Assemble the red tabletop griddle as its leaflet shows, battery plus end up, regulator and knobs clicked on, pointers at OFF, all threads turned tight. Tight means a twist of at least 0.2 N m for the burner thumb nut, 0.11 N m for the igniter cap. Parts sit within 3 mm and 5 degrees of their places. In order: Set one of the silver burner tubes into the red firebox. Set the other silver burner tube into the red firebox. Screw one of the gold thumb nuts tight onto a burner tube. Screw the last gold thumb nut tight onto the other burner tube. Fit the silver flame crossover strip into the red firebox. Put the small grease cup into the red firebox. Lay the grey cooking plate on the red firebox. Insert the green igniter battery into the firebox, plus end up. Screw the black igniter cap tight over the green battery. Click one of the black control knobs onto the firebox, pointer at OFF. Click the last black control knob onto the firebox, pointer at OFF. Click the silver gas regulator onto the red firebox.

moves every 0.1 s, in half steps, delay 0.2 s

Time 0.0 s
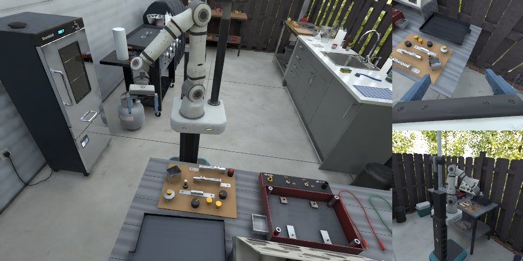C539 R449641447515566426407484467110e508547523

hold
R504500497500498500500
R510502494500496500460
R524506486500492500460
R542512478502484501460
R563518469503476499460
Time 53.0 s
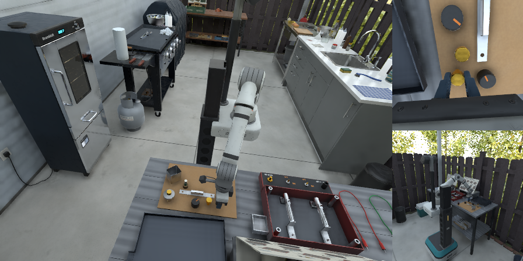C539 R541709375500600500511500599026e563590440

R557434479500476500500
R571436476500470500500
R580448471500466500500
R587464468500464500500
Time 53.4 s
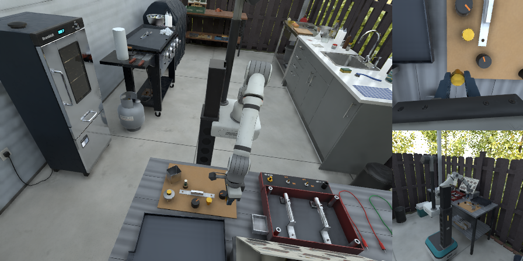C539 R551695371500600500496500600026e569583443

R592478467501462498500
R596490467501460498500
R599498466498460499500
R599500466498460499500
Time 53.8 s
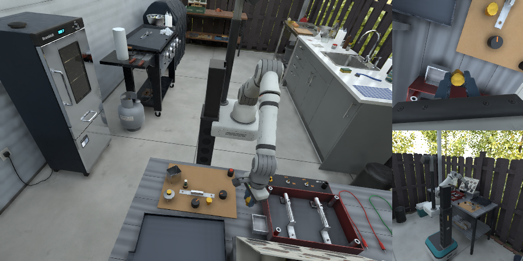C539 R571688364500600501468499595026e579581443

R599500466499458497500
R597500465499458497500
R597500465500460500500
R600500464500460500500
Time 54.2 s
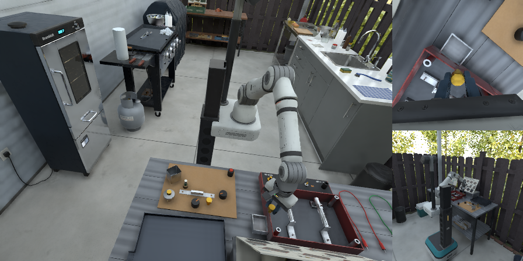C539 R593688357501600501440500580026e590585439

R600500464498460499500
R599500466498460499500
R599502466499458497500
R600510464499458497500
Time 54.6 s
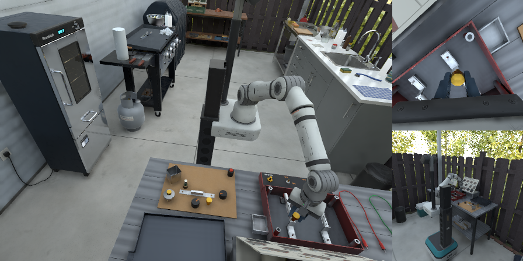C539 R617688348500600500417500555026e603595433

R598518463498460499500
R595526466498462499500
R582532472500466500500
R564536481500474500500
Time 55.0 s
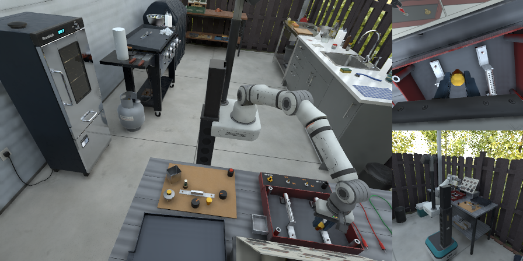C539 R639692341501600500404501527026e614610428

R542530487498482499500
R522520494
R508510498498496499500
R503504499
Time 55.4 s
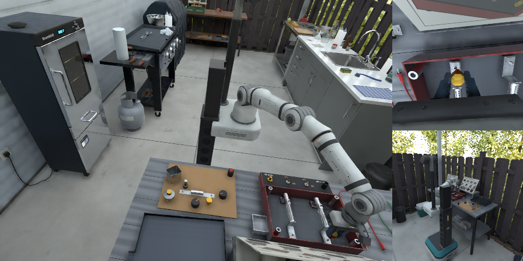C539 R649698338500600500401500513026e620623425

hold
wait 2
R499502502
R499504502
R499506502
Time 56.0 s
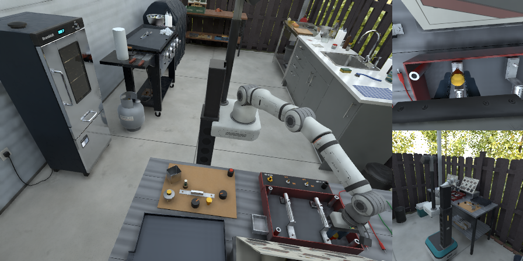C539 R649699338501600499401501512026e620623425

R501508503
R502506501
R500504500
R500506500
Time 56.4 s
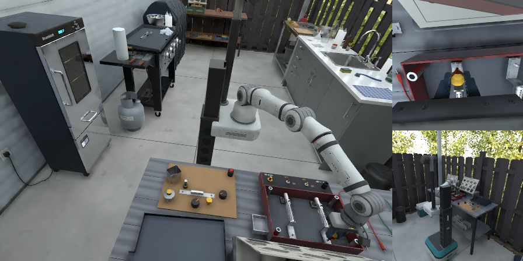C539 R649700338501600500401501512026e620623425

R500506500
R500506500
R500508500
R500510500
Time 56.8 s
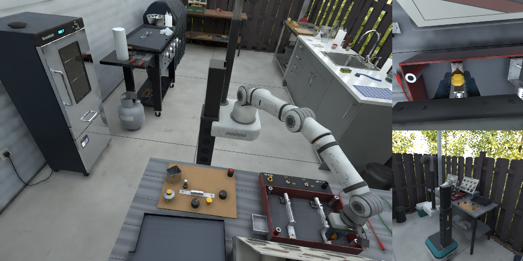C539 R649702338501600499401501512026e620624425

R500510500
R500508500
R498506499
R500500500
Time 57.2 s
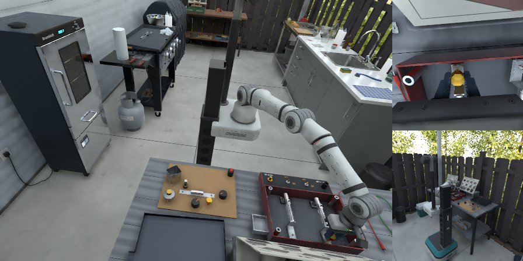C539 R649704338501600499401501512026e620625425

hold
hold
hold
hold
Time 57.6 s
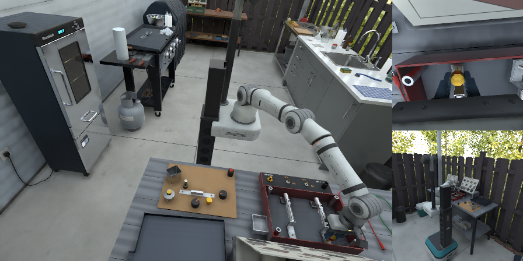C539 R649704338500600499401501512026e620625425

hold
R498500499500524500500
R498500499500552500500
R498500499500582500500
R498500499500604500500
R498500499499612502500
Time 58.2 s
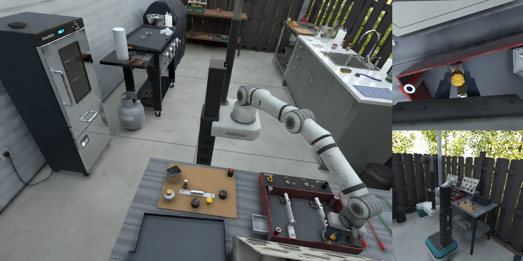C539 R649704338501600500412501547026e620625425

R498500499499614502500
R498500499500616500500
R498500499500616500500
R498500499499614502500
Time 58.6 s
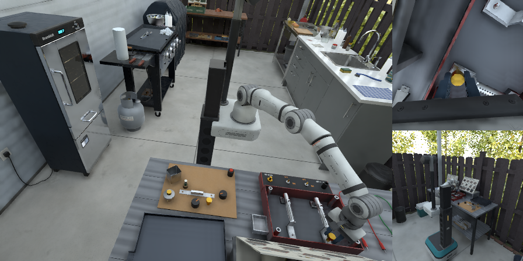C539 R649704338500600500467501594026e620625425

R498500499499614502500
R498500499499614502500
R498500499499616502500
R498500499499616502500
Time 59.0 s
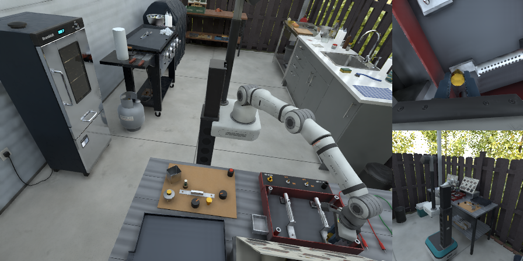C539 R649704338501600500551500586026e620625425

R498500499499614502500
R498500499499614502500
R498500499499616502500
R498500499499616502500
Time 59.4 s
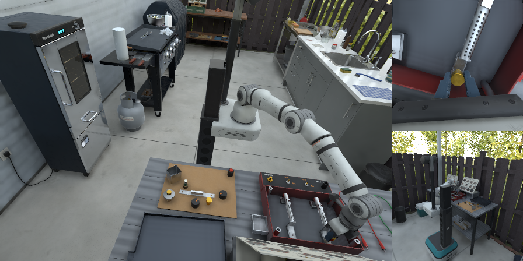C539 R649704338501600500598499518026e620625425

R498500499499614502500
R498500499499614502500
R498500499499616502500
R498500499499616502500
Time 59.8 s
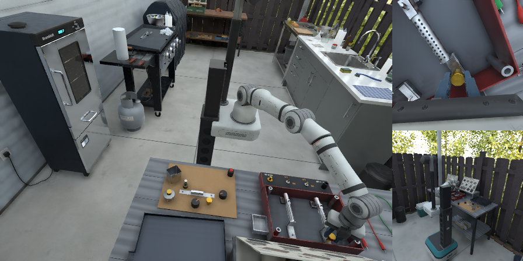C539 R649704338501600500577499436026e620625425

R498500499499614502500
R498500499499614502500
R498500499500616500500
R498500499500616500500
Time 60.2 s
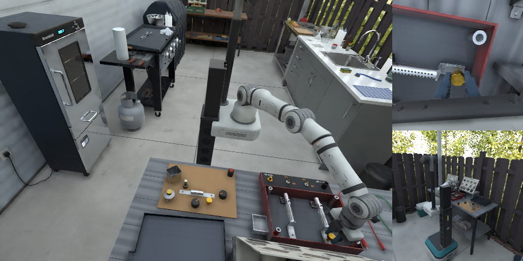C539 R649704338501600499501499400026e620625425

R498500499500610500500
R498500499500590500500
R498500499500566500500
R498500499500536500500
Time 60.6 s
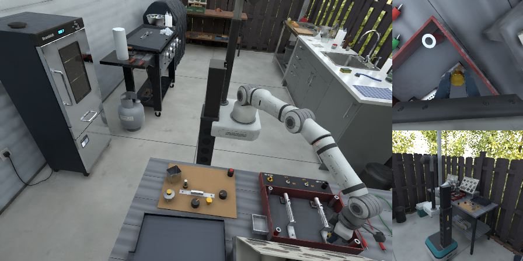C539 R649704338501600499422500437026e620625425

hold
hold
R498500499500498500510
R498500499500494500509
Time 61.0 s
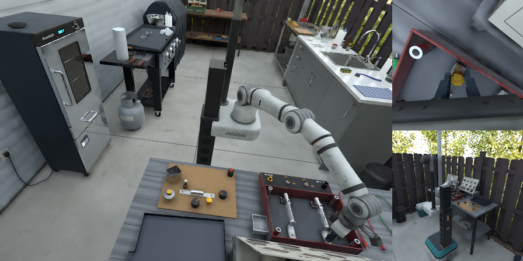C539 R649704338501600499413500450026e620625425

R498500499500472500500
R498500499500446500500
R498500499500416500500
R498500499500392500500
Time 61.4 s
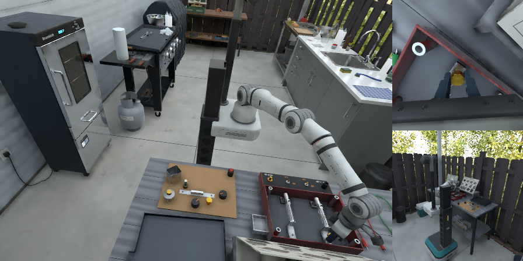C539 R649704338501600499421500439026e620625425

R500500500500382500500
R502500501500382500500
R502500501500382500500
R499500502500382500500
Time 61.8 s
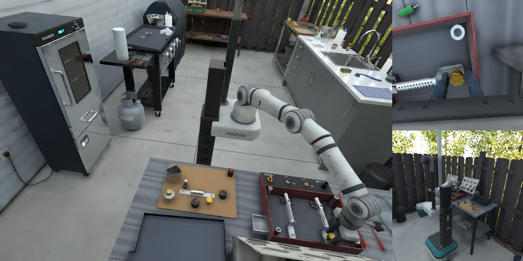C539 R649704338501600499499499400035e620625425

R499498502500382500500
R500498500502382501500
R500500500502382501500
R500502500500382500500
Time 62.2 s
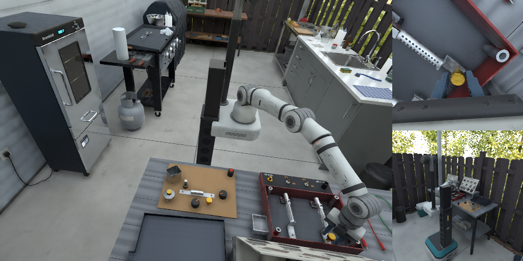C539 R649704338501600499570499428035e620624425

R499498502500384500500
R499498502500384500500
R500500500500382500500
R500500500500386500500
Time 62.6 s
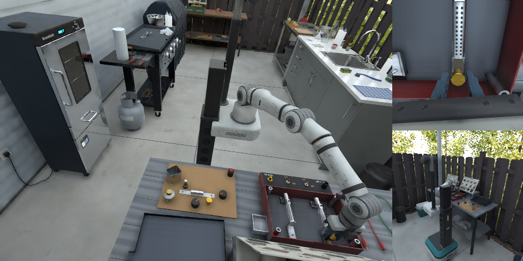C539 R649704338500600499598500519035e620624425

R500500500500406500500
R500500500500430500466
R500500500500462500500
R500500500500494500500
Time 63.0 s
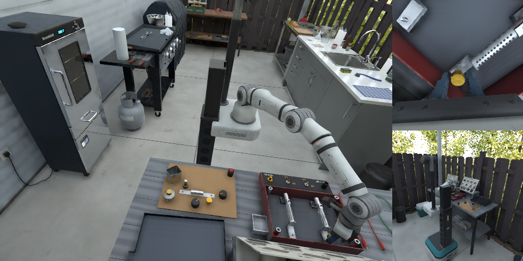C539 R649704338501600499566500575035e620624425

R500500500500526500500
R500500500500554500500
R500500500500584500500
R500500500500606500500
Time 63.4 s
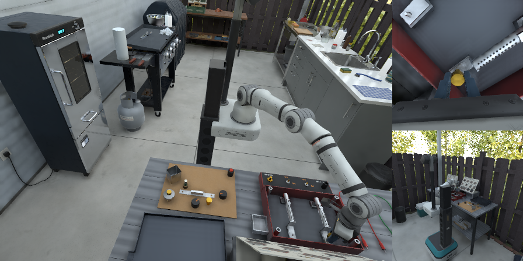C539 R649704338501600499573500568026e620624425

R500500500500614500500
R498500499500616500500
R498500499500618500500
R498500499500618500500
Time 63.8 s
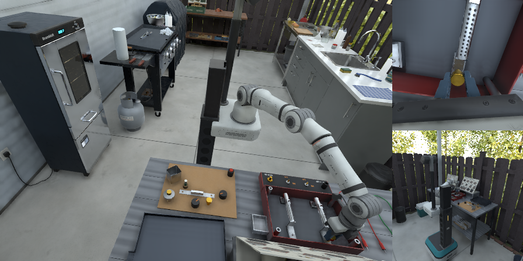C539 R649704338501600499600499492026e620625425

R498500499500618500500
R498500499500618500500
R498500499500618500500
R498500499500618500500
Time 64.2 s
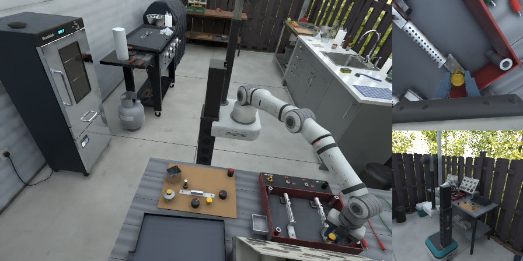C539 R649704338501600499557499418026e620625425

R497500501500618500500
R497500501500618500500
R497500501500618500500
R497500501500614500500
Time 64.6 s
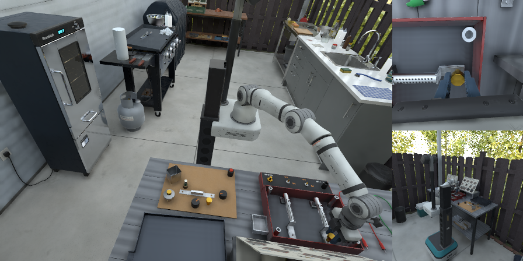C539 R649704338501600499483499401026e620625425

R497500501500594500500
R497500501500568500500
R497500501500538500500
hold
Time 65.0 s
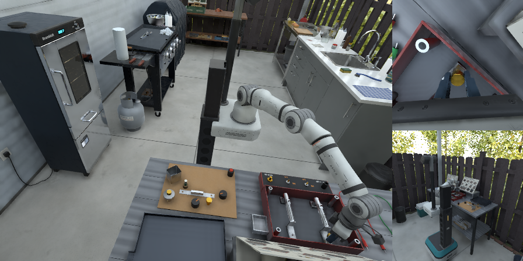C539 R649704338501600499417500445026e620625425

hold
hold
R499500502500498500510
R499500502500494500509
R499500502500472500500
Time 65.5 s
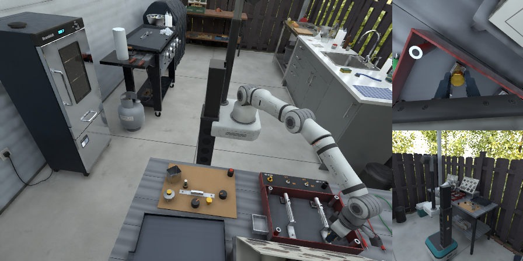C539 R649704338501600499414500450026e620625425

R499500502500446500500
R500500500500416500500
R500500500500394500500
R500500500500384500500
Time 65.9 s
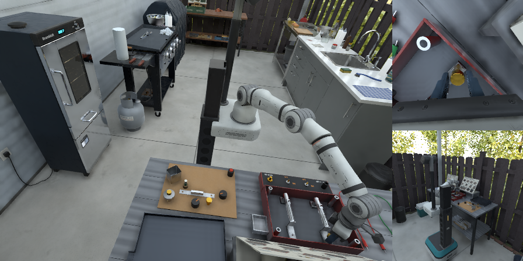C539 R649704338501600499439500421035e620625425

R500498500500382500500
R500500500500382500500
R500500500502384501500
R500500500502384501500
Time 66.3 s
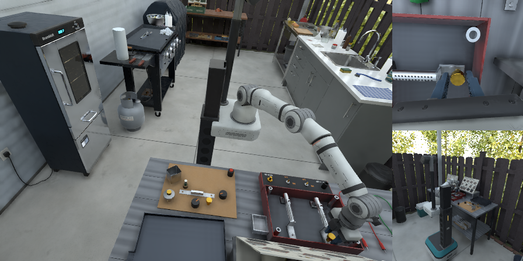C539 R649704338501600499511499401035e620624425

R500500500500382500500
R500498500500382500500
R500498500500382500500
R500500500500382500500
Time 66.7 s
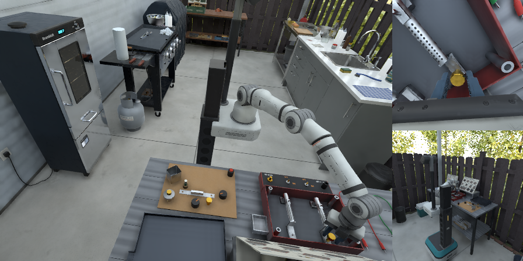C539 R649704338500600499589499455035e621625425

R500500500500382500500
R499500502502384501500
R499500502502388501500
R500500500500406500500
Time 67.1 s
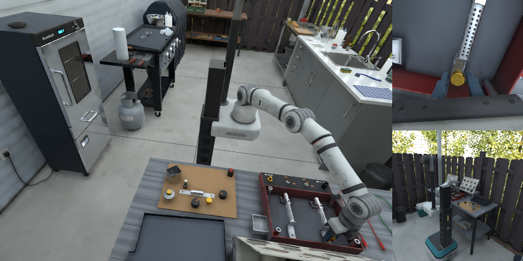C539 R649704338500600499591500541035e621625425

R498498499500430500466
R498500499500462500500
R500500500500494500500
R500500500500526500500
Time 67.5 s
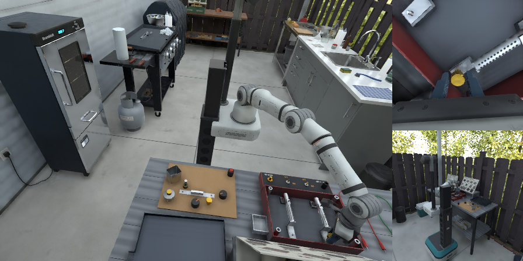C539 R649704338500600499559500581034e620625425

R500498500500554500500
R500498500500584500500
R500498500500606500500
R500498500500616500500
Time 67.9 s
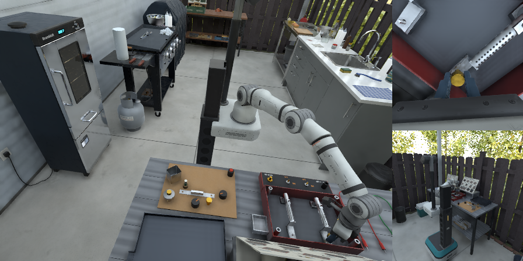C539 R649704338500600500584500554025e620625425

R498498499500618500500
R498500499499618502500
R498500499499618502500
R498500499499616502500
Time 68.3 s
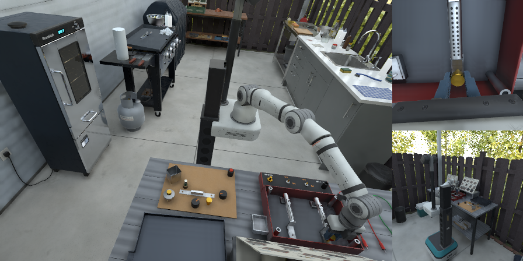C539 R649704338501600500595499470025e620625425

R498500499499616502500
R498500499499618502500
R498500499499618502500
R497500501499618502500
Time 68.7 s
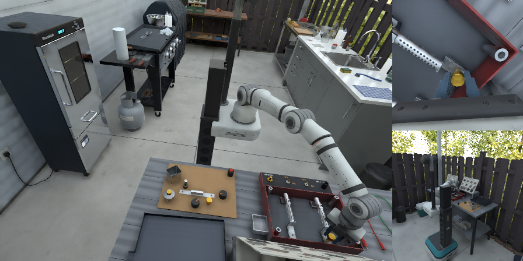C539 R649704338501600500537499407025e620625425

R497500501500618500500
R497500501500618500500
R497500501499614502500
R497500501499594502500
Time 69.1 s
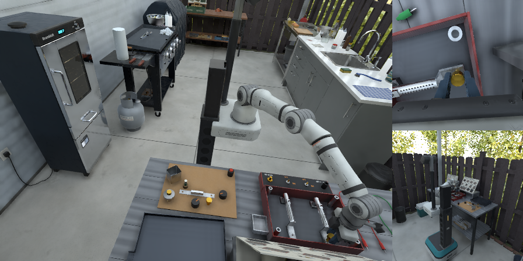C539 R649704338501600499452500412025e620625425

R497500501499568502500
R497500501500538500500
hold
hold
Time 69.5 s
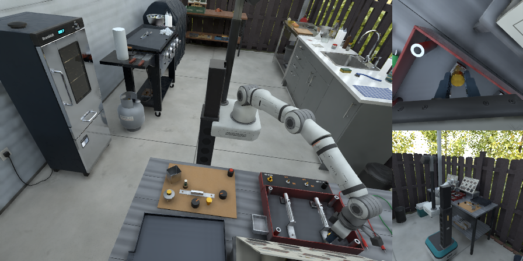C539 R649704338501600499414500449025e620625425

R497500501499498502510
R497500501499494502509
R499498502500472500500
R502498501500446500500
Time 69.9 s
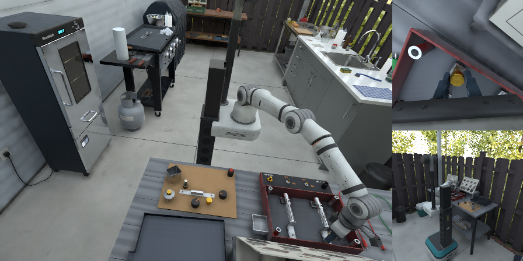C539 R649704338500600499414500448035e620625425

R500500500500418500500
R500502500502394501500
R500500500502384501500
R502500501500382500500
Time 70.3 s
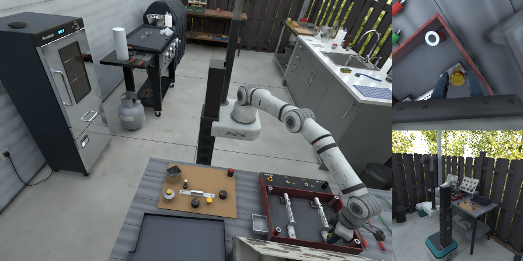C539 R649704338500600499457499410034e620625425

R500498500500382500500
R499498502500384500500
R500500500503384499500
R500500500502382501500
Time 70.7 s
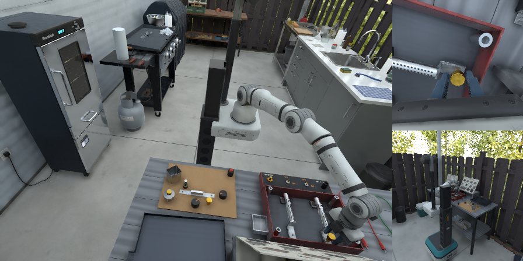C539 R649704338500600499543499410034e621624425

R500502500500382500500
R500498500500382500500
R497498501500382500500
R500500500500382500500
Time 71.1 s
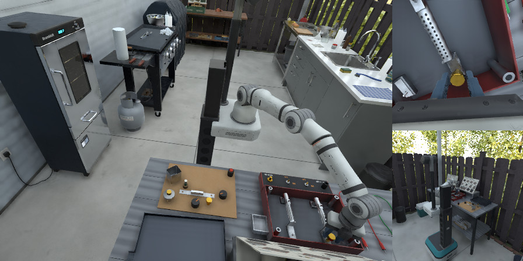C539 R649704338500600499594499465034e621625425

R500500500502384501500
R500500500502388501500
R500500500500406500500
R500498500500430500466
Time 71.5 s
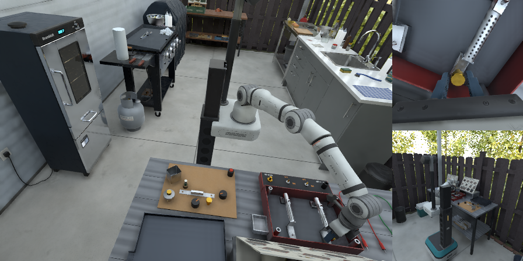C539 R649704338500600499581500559034e620625425

R500498500500462500500
R500502500500494500500
R500502500500526500500
R500502500500554500500
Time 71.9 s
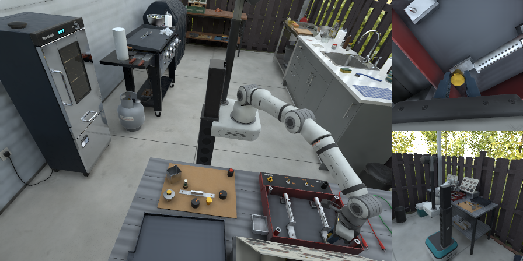C539 R649704338500600499559500581026e620625425

R500502500500584500500
R500502500500606500500
R500502500500616500500
R498502499500618500500
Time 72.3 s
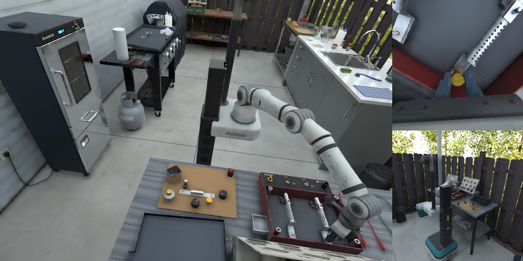C539 R649704338500600500593500535026e620625425

R498502499500618500500
R498502499499618502500
R498502499499618502500
R498502499499618502500
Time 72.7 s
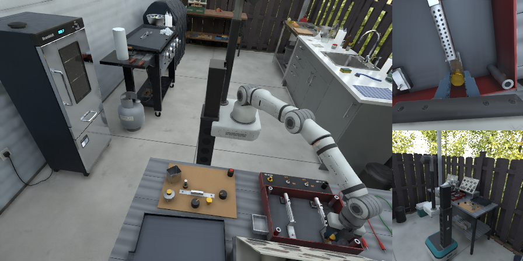C539 R649704338501600500587499450026e620625425

R498502499500618500500
R498502499500618500500
R497502501499618502500
R497502501499618502500
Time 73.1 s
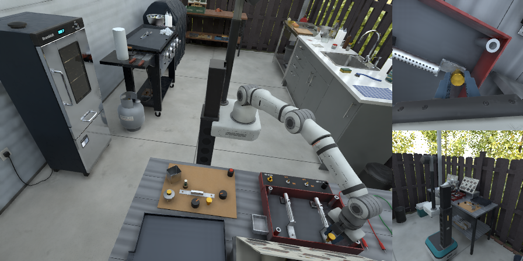C539 R649704338501600500527499404026e620625425

R497502501500618500500
R497502501500614500500
R497502501499594502500
R497502501499568502500
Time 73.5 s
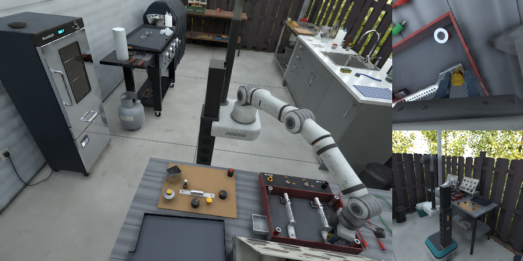C539 R649704338501600499442500418026e620625425

R497502501499538502500
hold
hold
hold
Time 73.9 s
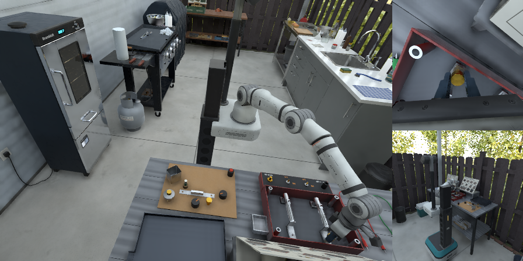C539 R649704338501600499413500450026e620625425

R500500500500500500500
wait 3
R499500502500498500510
R499502502500492500509
R497502501500472500500
R497500501500448500500
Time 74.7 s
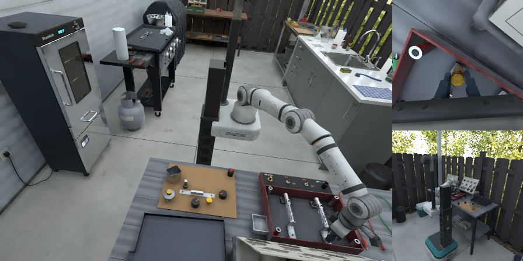C539 R649704338501600499414500448028e620625425

R500498500500418500500
R502500501500394500500
R500500500500384500500
R500500500500382500500
